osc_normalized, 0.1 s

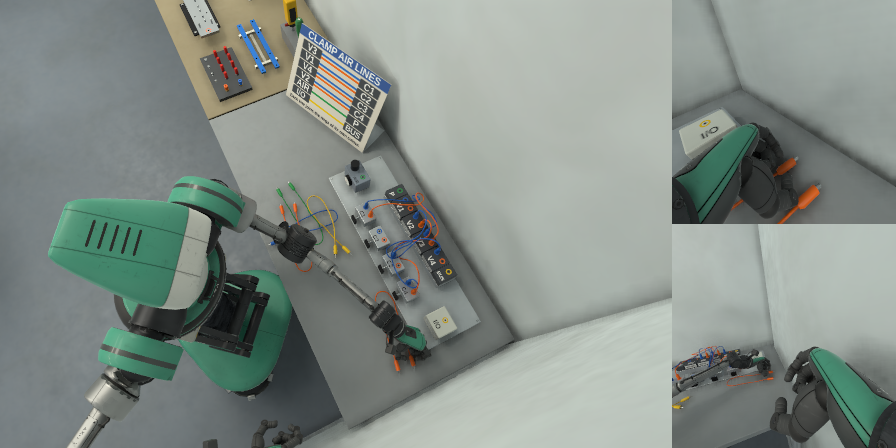R 415 -258 322, 7 70 -71, 98 9 19, 13, tips 17 27 107, 17 67 108, 6 43 74, -10 41 66, -22 39 60. L 714 -10 14, 12 -50 -86, -97 -25 0, 13, tips 17 -27 106, 17 -67 108, 7 -44 74, -10 -40 66, -21 -39 59. Base. Camera 511 -168 1425, -9 35 -93, 96 26 0

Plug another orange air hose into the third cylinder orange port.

[0.000, 0.000, 0.000, 0.000, 0.000, 0.000, 0.73, 0.000, 0.000, 0.000, 0.000, 0.000, 0.000, 0.000, 0.000, 0.000, 0.000, 0.000, 0.000, 0.000, 0.000, 0.000, 0.008, -0.001, -0.002, 0.000, 0.000, 0.000, 0.72, 0.000, 0.000, 0.000, 0.000, 0.000, 0.000, 0.000, 0.000, 0.000, 0.000, 0.000, 0.000, 0.000, 0.000, 0.000, 0.000, 0.000, 0.000]
